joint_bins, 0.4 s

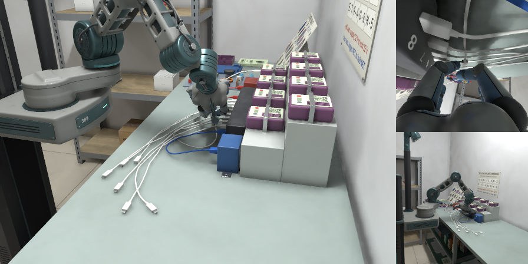R joints -52 78 43 107 -54 42 -151, 496 210 859, -8 70 -71, -91 24 33, 72, tips 0 -18 162, -5 0 148, 0 73 158, -73 0 158. Torso joints 571. Base. Camera 743 -795 1276, -26 86 -44, 96 28 -1

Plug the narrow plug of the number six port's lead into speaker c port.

126 131 118 134 125 130 132 114 128 128 128 128 128 128 128 128 128 128 128 128 128 128 128 128
